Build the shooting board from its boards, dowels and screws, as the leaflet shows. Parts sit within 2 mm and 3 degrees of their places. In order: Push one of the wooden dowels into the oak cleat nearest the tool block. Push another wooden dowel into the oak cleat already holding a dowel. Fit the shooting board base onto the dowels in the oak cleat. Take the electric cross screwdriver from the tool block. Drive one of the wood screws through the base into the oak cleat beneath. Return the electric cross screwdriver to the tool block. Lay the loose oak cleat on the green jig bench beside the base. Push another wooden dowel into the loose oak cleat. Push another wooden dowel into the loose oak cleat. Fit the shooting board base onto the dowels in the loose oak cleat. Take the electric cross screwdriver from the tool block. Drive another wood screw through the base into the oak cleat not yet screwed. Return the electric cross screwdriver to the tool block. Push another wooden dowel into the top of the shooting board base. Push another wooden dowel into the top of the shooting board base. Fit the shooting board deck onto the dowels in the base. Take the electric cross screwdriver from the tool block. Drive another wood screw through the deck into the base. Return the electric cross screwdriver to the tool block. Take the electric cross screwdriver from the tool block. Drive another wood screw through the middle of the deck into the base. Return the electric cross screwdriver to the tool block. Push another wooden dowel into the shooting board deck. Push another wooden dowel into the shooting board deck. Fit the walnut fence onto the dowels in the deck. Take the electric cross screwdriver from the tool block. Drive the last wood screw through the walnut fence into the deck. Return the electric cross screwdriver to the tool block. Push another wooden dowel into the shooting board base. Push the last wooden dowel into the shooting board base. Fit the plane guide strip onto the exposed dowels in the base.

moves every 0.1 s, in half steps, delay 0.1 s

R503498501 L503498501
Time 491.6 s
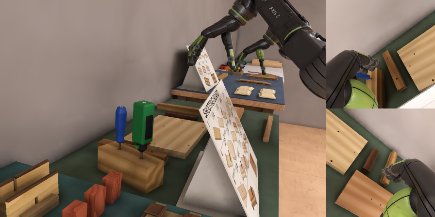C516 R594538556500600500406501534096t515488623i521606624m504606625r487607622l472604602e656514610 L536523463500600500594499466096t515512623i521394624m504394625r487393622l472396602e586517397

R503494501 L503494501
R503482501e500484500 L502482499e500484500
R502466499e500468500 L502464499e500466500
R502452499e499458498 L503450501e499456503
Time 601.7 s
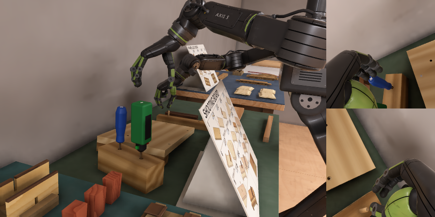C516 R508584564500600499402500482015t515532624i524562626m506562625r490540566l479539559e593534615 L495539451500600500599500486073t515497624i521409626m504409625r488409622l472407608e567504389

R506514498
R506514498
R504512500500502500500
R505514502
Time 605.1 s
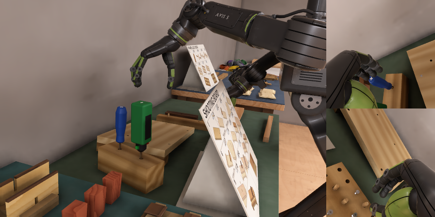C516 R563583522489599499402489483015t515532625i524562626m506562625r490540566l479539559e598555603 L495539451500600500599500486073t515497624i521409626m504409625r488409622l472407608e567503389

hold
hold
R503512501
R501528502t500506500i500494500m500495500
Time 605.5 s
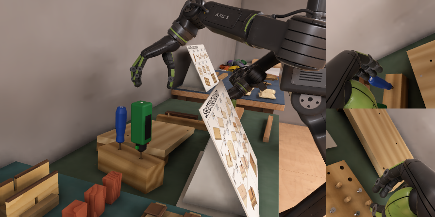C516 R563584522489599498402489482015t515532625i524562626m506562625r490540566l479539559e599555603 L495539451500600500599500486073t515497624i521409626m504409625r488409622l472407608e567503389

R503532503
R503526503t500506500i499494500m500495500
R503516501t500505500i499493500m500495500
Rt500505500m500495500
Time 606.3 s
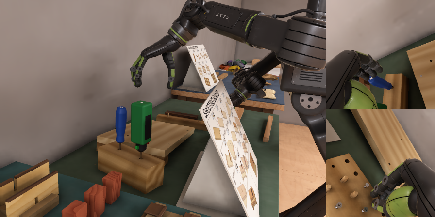C516 R563590522489599498402489482000t514539625i524552626m506554626r490540566l479539559e602557604 L495539451500600500599500486073t515497624i521409626m504409625r488409622l472407608e567503389

Ri499498499r500500498
hold
hold
hold
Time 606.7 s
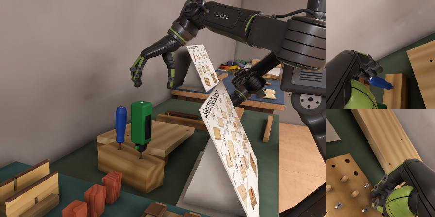C516 R563590522489599498402489482000t514540625i524552626m506555625r490540563l479539558e602557604 L495539451500600500599500486073t515497624i521409626m504409625r488409622l472407608e567503389

hold
R501490502
R501478502e487490500
R501468502e483486500
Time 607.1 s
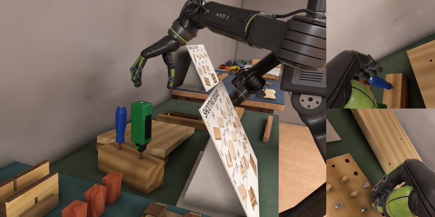C516 R563589522489599498402489482000t514540625i524552626m506555625r490540563l479539557e601556604 L495539451500600500599500486073t515497624i521409626m504409625r488409622l472407608e567503389

R501464508
R486458537498500501500
R475458565
R481470552
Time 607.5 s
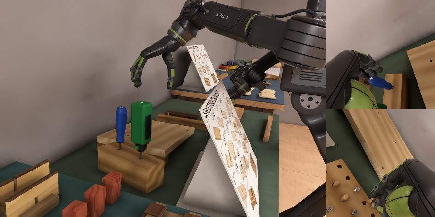C516 R561583525489599498402489482000t514540625i524552626m506555625r490540563l479539557e600553607 L495539451500600500599500486073t515497624i521409626m504409625r488409622l472407608e567503389

hold
R503498501501500502500
hold
hold
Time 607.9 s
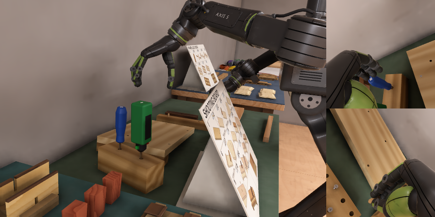C516 R559579532489599498402488482000t514540625i524552626m506555625r490540563l479539557e602549612 L495539451500600500599500486073t515497624i521409626m504409625r488409622l472407608e567503389

R503498501
hold
hold
R503500501
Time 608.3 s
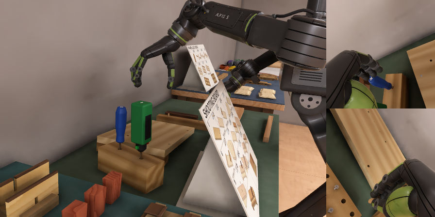C516 R559579532488599498402488482000t514540625i524552626m506555625r490540563l479539557e602549612 L495539451500600500599500486073t515497624i521409626m504409625r488409622l472407608e567503389

R503500501
hold
hold
R488496526
R472494551
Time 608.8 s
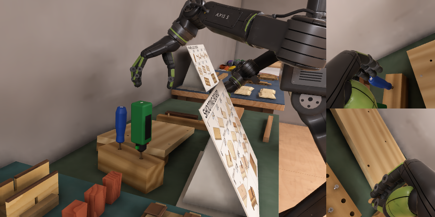C516 R559579532488599498402488482000t514540625i524552626m506555625r490540563l479539557e602549612 L495539451500600500599500486073t515497624i521409626m504409625r488409622l472407608e567503389

R456494578499500503500e537452561
R446496590
R458512571499500503500
R479526542
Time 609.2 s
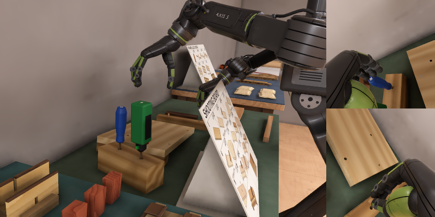C516 R548579548487599498402487482000t514540625i524552626m506555625r490540563l479539557e609540623 L495539451500600500599500486073t515497624i521409626m504409625r488409622l472407608e567503389

R494522517
hold
hold
hold
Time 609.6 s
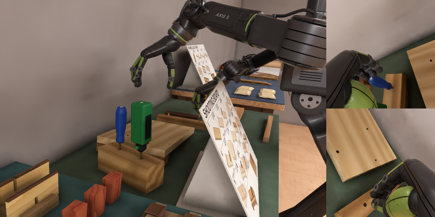C516 R546583552487599498403487482000t514540625i524552626m506555625r490540563l479539557e613539626 L495539451500600500599500486073t515497624i521409626m504409625r488409622l472407608e567503389

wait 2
R502498499
hold
R502496499
hold
